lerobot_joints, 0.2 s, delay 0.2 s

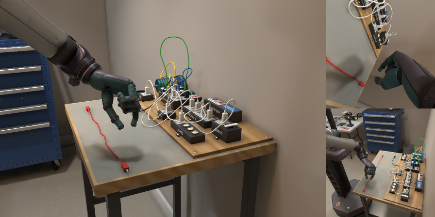R joints 75 63 71 134 42 -71 -117, 445 -184 910, 2 -64 -77, 100 2 1, 7, tips 15 31 124, 16 63 125, 6 44 74, -10 40 66, -22 39 60. Torso joints 687. Base. Camera 265 -842 1190, 36 87 -34, 92 -39 -2
{"j1.pos": 74.7, "j2.pos": 62.7, "j3.pos": 70.8, "j4.pos": 133.6, "j5.pos": 42.1, "j6.pos": -71.5, "j7.pos": -116.9, "grip.pos": 7, "thumb_x.pos": 15.2, "thumb_y.pos": 30.9, "thumb_z.pos": 124.2, "index_x.pos": 15.6, "index_y.pos": 62.6, "index_z.pos": 124.9, "middle_x.pos": 6.1, "middle_y.pos": 43.5, "middle_z.pos": 74.1, "ring_x.pos": -9.7, "ring_y.pos": 40.2, "ring_z.pos": 66.4, "little_x.pos": -21.7, "little_y.pos": 38.7, "little_z.pos": 59.5, "t1.pos": 687.5, "forward.pos": 0.0, "left.pos": 0.0, "turn_left.pos": 0.0}

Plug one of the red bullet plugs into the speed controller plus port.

{"j1.pos": 74.4, "j2.pos": 68.4, "j3.pos": 57.1, "j4.pos": 134.9, "j5.pos": 24.7, "j6.pos": -76.7, "j7.pos": -113.4, "grip.pos": 8, "thumb_x.pos": 15.2, "thumb_y.pos": 30.2, "thumb_z.pos": 124.2, "index_x.pos": 15.5, "index_y.pos": 62.6, "index_z.pos": 124.9, "middle_x.pos": 6.0, "middle_y.pos": 43.4, "middle_z.pos": 73.9, "ring_x.pos": -9.7, "ring_y.pos": 40.3, "ring_z.pos": 66.4, "little_x.pos": -21.5, "little_y.pos": 38.6, "little_z.pos": 59.5, "t1.pos": 687.6, "forward.pos": -0.1, "left.pos": 0.0, "turn_left.pos": 0.0}
